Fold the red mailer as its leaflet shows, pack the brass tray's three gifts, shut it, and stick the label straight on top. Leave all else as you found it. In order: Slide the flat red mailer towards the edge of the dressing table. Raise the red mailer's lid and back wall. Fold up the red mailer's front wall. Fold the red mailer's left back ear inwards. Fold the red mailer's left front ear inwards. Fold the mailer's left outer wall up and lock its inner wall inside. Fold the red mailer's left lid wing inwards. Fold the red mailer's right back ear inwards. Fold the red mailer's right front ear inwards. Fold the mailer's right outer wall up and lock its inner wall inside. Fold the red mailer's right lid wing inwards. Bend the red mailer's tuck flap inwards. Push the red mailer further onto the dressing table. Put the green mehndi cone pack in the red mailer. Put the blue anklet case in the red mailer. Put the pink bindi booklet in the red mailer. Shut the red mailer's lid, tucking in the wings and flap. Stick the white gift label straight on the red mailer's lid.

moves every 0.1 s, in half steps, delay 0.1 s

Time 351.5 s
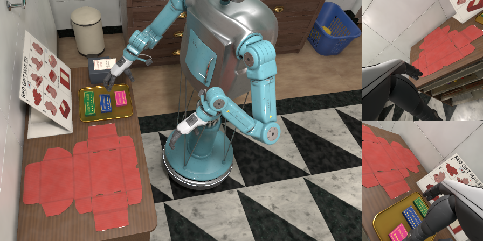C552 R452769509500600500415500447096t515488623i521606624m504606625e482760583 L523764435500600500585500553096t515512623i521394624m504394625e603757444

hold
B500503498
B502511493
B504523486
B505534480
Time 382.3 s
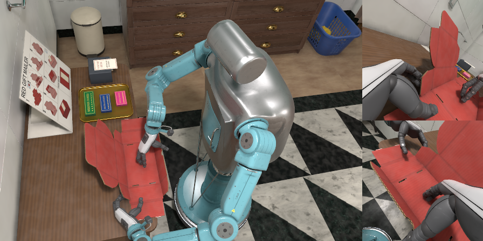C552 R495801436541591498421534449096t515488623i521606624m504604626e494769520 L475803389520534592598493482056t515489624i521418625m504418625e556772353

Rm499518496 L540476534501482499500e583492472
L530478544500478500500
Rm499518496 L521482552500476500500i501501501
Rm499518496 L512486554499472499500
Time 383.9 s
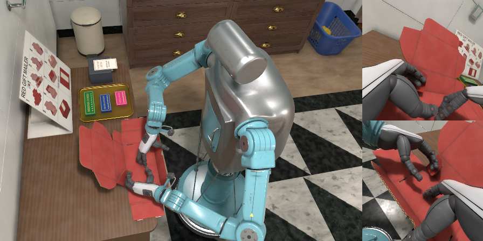C552 R495801436541591498421534449096t515488623i521606624m504606625e494769520 L479798414475536590596493529056t515489624i522418626m504418625e579771346

Rm499520495 L508500479500512500500e477440461
Rm499521495 L507500475500510500500i499499500e490460477
L505500468501514499500e507490493
L507500455501524499500e521522511
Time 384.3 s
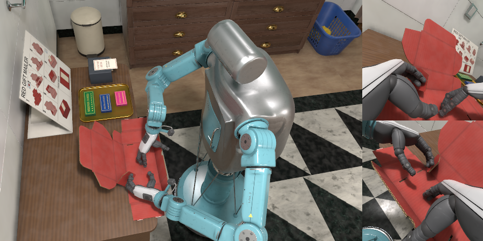C552 R495801436541591498421534449096t515488623i521606624m504606625e494769520 L482797409483536592598493521056t515489624i521418626m504417625e575760339

L507504439503530500500m501500500e513534520
R500520500 L497510426504532502500e488528519
L497514423504524502500
Rm499521495 L512520434506500503500
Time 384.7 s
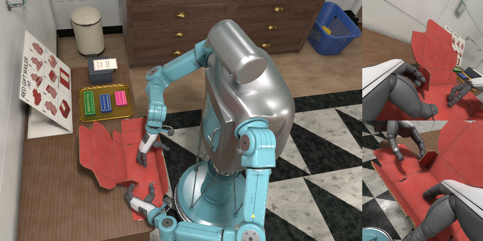C552 R495801436541591498421534449096t515488623i521606624m504606625e494769520 L483798396502534594600493500056t515489624i521418626m504417625e576764342

L539520453506478503500
L569514477507470502500
L588506495510472502500
L593504503510474502500
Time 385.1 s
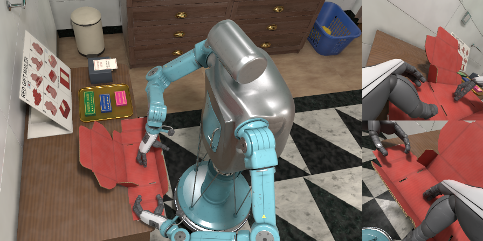C552 R495801436541591498421534449096t515488623i521606624m504606625e494769520 L494801388488530595599495514056t515489624i521418626m504417625e587764342

Rm499522494 L592506508510474502500
L590506518510472502500e623506565
L588504525510470502500e628516597
L587504526510468502500e624516622
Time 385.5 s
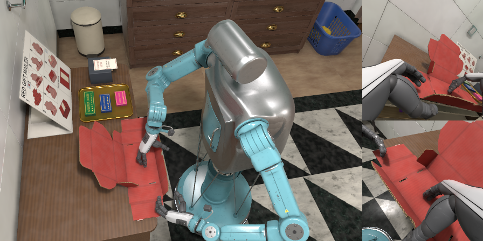C552 R495801436541591498421534449096t515488623i521606624m504606625e494769520 L513801391468523592594496534056t515489624i521418626m504417625e613762350

L575508531507470502500e604512633
Rm500522494 L529520549506474503500e554526611
L478528564505482506500e504546575
R500520500 L449512548e468544516
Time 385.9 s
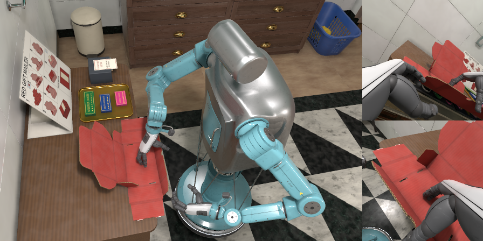C552 R496801436541591498421534449096t515488623i521606624m504607625e494769520 L523803399448518584585496553056t515489624i521418626m504417625e634766375

R500520500 L440492520500506500500
Rm499521495 L440482506500514500500
L440482506500518500500
L445482521500520500500
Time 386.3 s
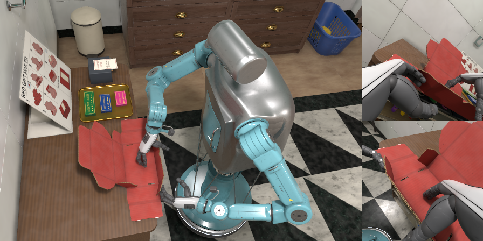C552 R495801436540591498421534450096t515488623i521606624m504610624e494770520 L511801404452516586587497549056t515489624i520419626m504417625e625773371

Rm499515496 L453484535501520499500
Rm499513497 L468490548501518499500i501498499
Rm501507499 L482496557500518500500
Rm503501501 L497502549500516500500i501499500m500499501
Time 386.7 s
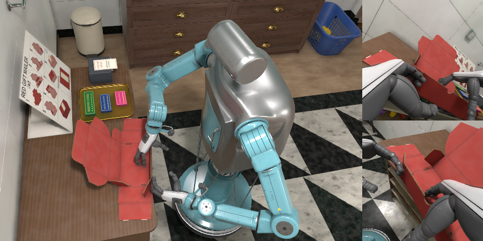C552 R495801436539592497420532450096t515488623i521606624m501622621e494769521 L504799412463516592593496538055t515489624i521418625m504419625e611773358

Rm504496503 L504508534500512500500m500498501
Rm503492504 L510510523500510500500i500500501
Rm504489504 L511510520503508500500
Rm504487505 L507506513501506499500
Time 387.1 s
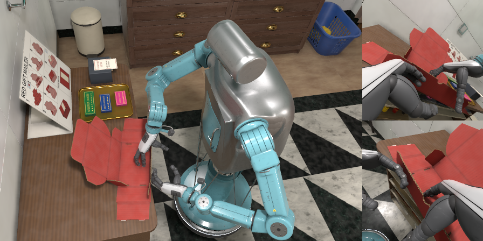C552 R494801436538592497419532450096t515488623i521606624m502622621e494769521 L505800420471516594595497530056t515489624i522417626m504418626e607774357

Rm504484505 L500502497500502500500m499499500
Rm503482505 L490494463500490500500
Rm503480505 L486490432500480500500
Rm501480505 L503496418500478500500e542484510
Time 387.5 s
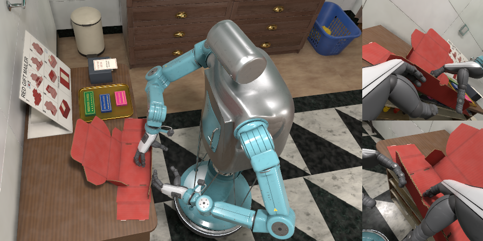C552 R494802436539592497419532450096t515488623i521606624m506616623e494769521 L505799416468516593594496533056t515489624i521417626m503419626e608775358

Rm500481504 L524508420499480501500e558488530
Rm499484504 L536516439501480504500m501498500
L543518461504478507500m501500500
L552520476504480507500
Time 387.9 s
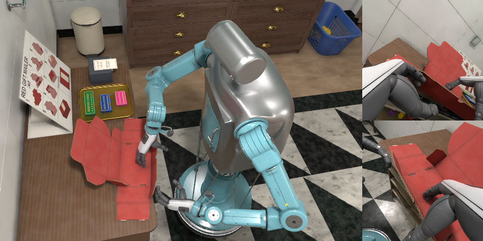C552 R494802436540592497420533449096t515488623i521606624m507601626e494770520 L510801401454515587588498547057t515489624i521417626m504417626e619773365

Rm498497502 L560524488503486506500
Rm497499501 L551538496504494504500
Rm497501501 L535548503506502503500
Rm497502501 L517534503504506502500
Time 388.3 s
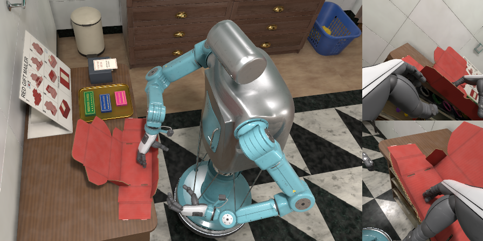C552 R495802436541591497421534449096t515488623i521606624m507598627e494770520 L521807398446510584584500554057t515489624i521417626m504417626e630774383

Rm496504500
Rm496505500 L500502500
Rm495507500 L500502500500500500500
Rm495507500
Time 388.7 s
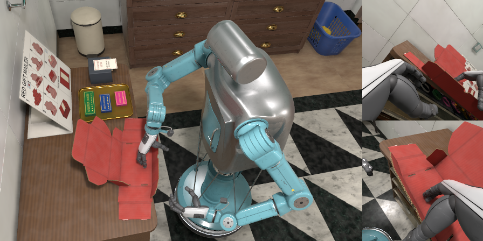C552 R495802436541591498421534449096t515488623i521606624m506600626e494770520 L522810399448509585585500552057t515489624i521417626m504417626e629776386

Rm495508500 L497500500
Rm495509500
Rm495510500
Rm495511499
Rm495512499
Rm495513499
Rm495514498
Rm495515498
Rm495516498
